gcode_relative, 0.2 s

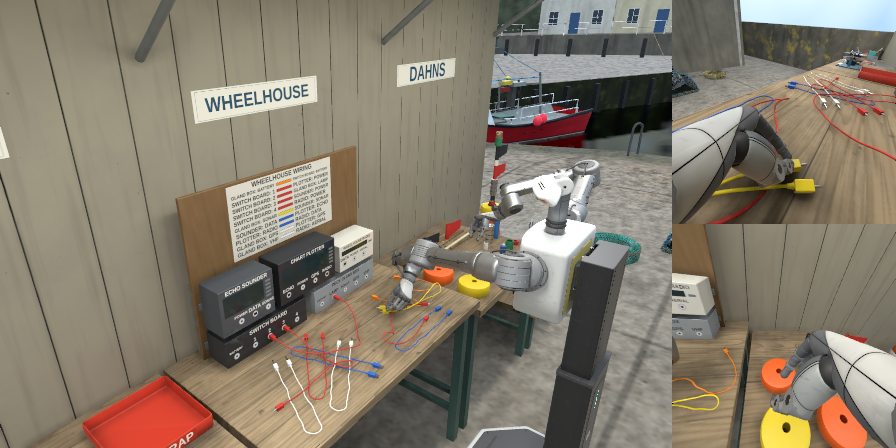R 497 -347 251, 18 39 -90, 91 -42 0, 16, tips 15 28 134, 17 74 135, 6 47 79, -11 43 71. L 649 121 25, 41 50 -76, 77 -63 0, 0, tips 18 -44 132, 20 -58 134, 7 -47 75, -11 -43 68. Base. Camera -389 1577 1168, 63 -68 -38, -74 -67 -3

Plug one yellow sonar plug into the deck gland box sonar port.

T2 G91 G1 X-0.1 Y-0.1 Z5.3 A1.8 B-1.3 C0.0 S0.0
T2 M100 (thumb) -0.8 3.6 2.4
T2 M100 (index) -1.3 -3.7 2.7
T2 M100 (middle) 0.0 0.0 -1.7
T2 M100 (ring) 0.0 0.0 -1.7
